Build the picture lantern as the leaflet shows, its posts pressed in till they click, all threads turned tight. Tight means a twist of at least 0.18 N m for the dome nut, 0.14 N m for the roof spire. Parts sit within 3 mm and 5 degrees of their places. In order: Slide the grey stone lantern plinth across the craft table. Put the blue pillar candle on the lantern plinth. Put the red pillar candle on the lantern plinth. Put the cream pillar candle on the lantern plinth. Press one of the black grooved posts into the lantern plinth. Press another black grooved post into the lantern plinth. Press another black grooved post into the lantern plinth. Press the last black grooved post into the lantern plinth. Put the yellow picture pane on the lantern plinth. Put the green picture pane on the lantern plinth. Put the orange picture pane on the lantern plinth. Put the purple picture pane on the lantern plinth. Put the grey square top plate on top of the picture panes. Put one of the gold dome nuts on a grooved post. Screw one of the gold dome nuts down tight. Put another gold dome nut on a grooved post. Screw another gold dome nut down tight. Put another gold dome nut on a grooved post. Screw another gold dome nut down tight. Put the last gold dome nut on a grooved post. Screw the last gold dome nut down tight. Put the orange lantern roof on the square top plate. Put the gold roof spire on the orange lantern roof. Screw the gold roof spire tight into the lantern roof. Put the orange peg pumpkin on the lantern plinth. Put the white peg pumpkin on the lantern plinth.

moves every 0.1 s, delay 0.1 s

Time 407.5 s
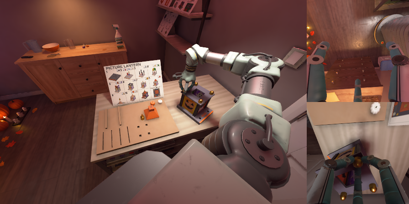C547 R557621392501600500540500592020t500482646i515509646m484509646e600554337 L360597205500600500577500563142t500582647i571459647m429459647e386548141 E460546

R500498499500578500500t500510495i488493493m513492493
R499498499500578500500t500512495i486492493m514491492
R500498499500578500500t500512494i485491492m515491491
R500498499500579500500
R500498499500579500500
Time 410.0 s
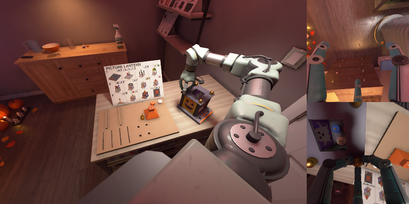C547 R557621392500600500402500479025t500479646i518510646m483510646e600556336 L360597205500600500577500563142t500582647i571459647m429459647e386548141 E460546

R501499499500422500500
R501499499500422500500t500499500m499501500
R501499499500422500500i501501500m499501500
R500499499500421500500t500499500m498501500
R500498499500421500500t500499500
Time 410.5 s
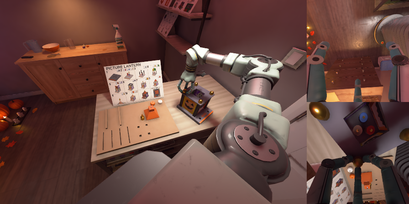C547 R557622392500600500468500405029t500477646i520511646m481511646e600556337 L360597205500600500577500563142t500582647i571459647m429459647e386548141 E460546

R500498499500421500500
R501498499500422500500
R501499499500422500500
R501499499500422500500
R501499499500422500500
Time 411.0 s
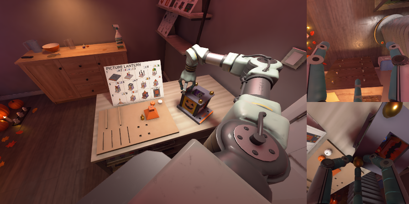C547 R557622392500600499566500425031t500476646i520512646m479512646e600556337 L360597205500600500578500563142t500582647i571459647m429459647e386548141 E460546

R500499499500422500500
R500499499500422500500
R500499499500421500500e498496501 Le500501501
R501498499500421500500
R501498499500421500500
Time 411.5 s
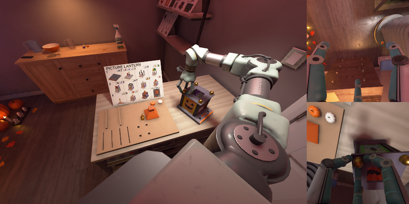C547 R557622392501600500598499519031t500476646i520512646m479512646e600556337 L360597205500600500577500563142t500582647i571459647m429459647e386548141 E460546

R501498499500422500500t500504500i497498500m503498500
R501499499500422500500t500505500i496498500
R500499499500426500500m503498500
R500499499500445500500t500505500i496498500m504498500
R500499499500467500500t500499500i496498500
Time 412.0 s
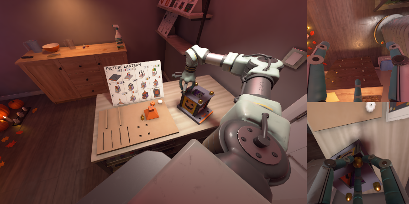C547 R557622392501600500533499594025t500480647i517510646m482511646e600555337 L360598205500600500577500563142t500582647i571459647m429459647e386548141 E460546

Rt500499500m500501500
Rt500505497i495497497m506497497
Rt500511496i490494494m512494494
Rt500509497i492495496m509495496
R501498499500504500500t500509497i490494495m511494495
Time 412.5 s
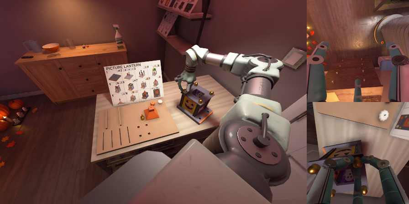C547 R557622392501600500505500600021t500482646i515509646m483510646e600555337 L360598205500600500577500563142t500582647i571459647m429459647e386548141 E460546

R501498499500523500500
R501498499500544500500
R500498499500562500500m510493495
R500498499500570500500
R501498499500573500500
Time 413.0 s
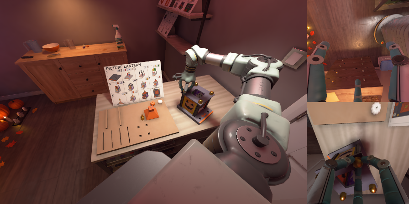C547 R557622392501600500538500592020t500482646i515509646m484510646e600555337 L360598205500600500578500563142t500582647i571459647m429459647e386548141 E460546

R501498499500574500500t500510495i488494493m511492494
R501498499501575500500t500511495i486493493m513491493
R501498499501575500500t500512494i485492491m514490492
R501498499501575500500
R501498499500575500500e499498501 Le500501501
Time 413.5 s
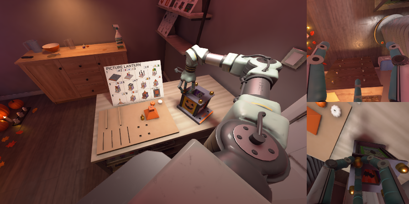C547 R558622392501600499598499519020t500483646i515509646m484510646e600556337 L360598205500600500577500563142t500582647i571459647m429459647e386548140 E460546

R501498499500574500500
R500498498500574500500
R500498498500574500500
R500498498500575500500
R500498498500575500500
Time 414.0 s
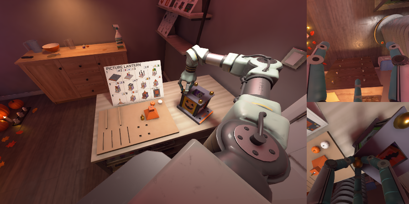C547 R558622392500600499570500429020t500483646i515509646m484510646e600556337 L360598205500600500577500563142t500582647i571459647m429459647e386548140 E460546

R500498499500569500500t500509496i489494494m511493494
R500497499500536500500t500503498i496498498m504498498
R500497499500498500500t500499500i501500500m499500500
R500497499500466500500t500498500i501501500m498501500
R500497499501451500500t500501500i499499500m501499500
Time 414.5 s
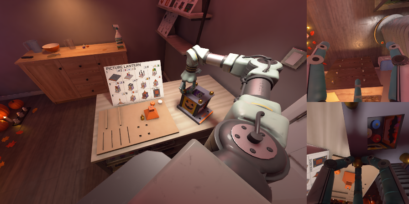C547 R558622392499600499507499400022t500482646i516509646m483511646e600556336 L360598205500600500577500563142t500582647i571459647m429459647e386548141 E460546

R500497499501445500500t500505498i494496497m506496497
R500497499501447500500t500509496i489492494m511493495
R500498499500460500500t500512495i485490492m514492493
Rt500509496i489492494m511495495
Ri490493495
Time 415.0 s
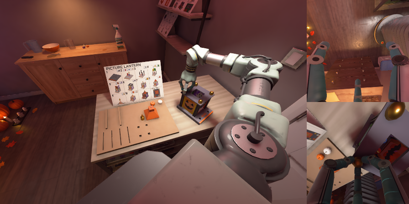C547 R558622392500600500566500425021t500482646i515510646m483509646e600556336 L360598205500600500577500563142t500582647i571459647m429459647e386548140 E460546

R500497498
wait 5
R500497498
hold
hold
R500497498500513500500
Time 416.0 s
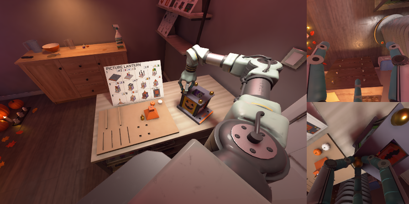C547 R557622392500600499572500431021t500482646i516509646m484510646e600556336 L360598205500600500577500563142t500582647i571459647m429459647e386548140 E460546

R500497498500526500500i489492494
R500497498500538500500
R500497498500543500500
R500497498500545500500
R500497498500545500500
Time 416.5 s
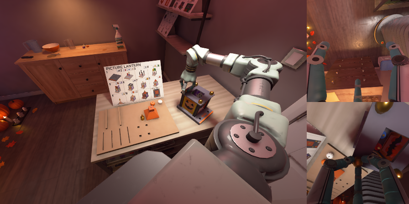C547 R557622392499600499542500409021t500482646i517508646m485510646e600556336 L360598205500600500577500563142t500582647i571459647m429459647e386548140 E460546

R500497498500545500500
R500497498500545500500
R500497498500545500500
R500496498500545500500i488495494m509495496
R500496498500545500500t500510496i486494493m510494495
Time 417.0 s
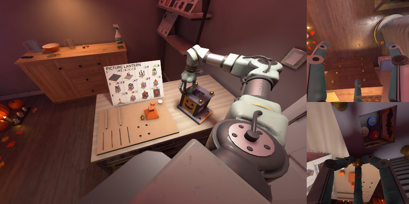C547 R557622392499600499483499401021t500482646i517508646m485510646e601557336 L360598205500600500577500563142t500582647i571459647m429459647e386548140 E460546

R500496498500545500500t500511495i484493492m512493494
R500497498500545500500t500513494i483492491m514492493
R500497498500545500500
R500497498500545499500
R500496498500545499500
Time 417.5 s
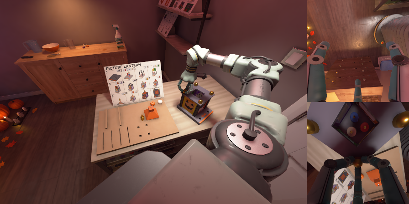C547 R557622392499600500430499428020t500482646i516509646m484510646e601557336 L360598205500600500577500563142t500582647i571459647m429459647e386548140 E460546

R499496498500545500500
R500496498500545500500
R500496498501545500500
R500496498500545500500
R500497498500545500500
